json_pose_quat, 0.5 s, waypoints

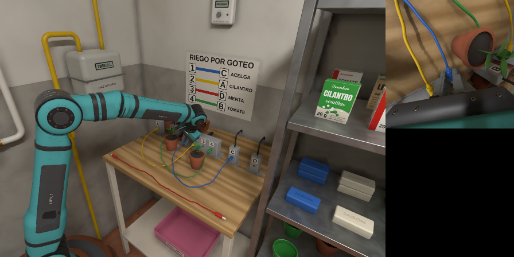R 772 -81 51, 14 43 -89, -6 90 42, 14. Camera 23 -747 654, 69 56 -46, 64 -77 2
{"arm": {"position": [0.772, -0.081, 0.051], "rotation": [0.075, -0.015, 0.973, 0.218], "gripper": 0.014}}

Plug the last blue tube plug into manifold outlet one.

{"arm": {"position": [0.787, -0.081, 0.050], "rotation": [0.076, -0.012, 0.973, 0.218], "gripper": 0.000}}
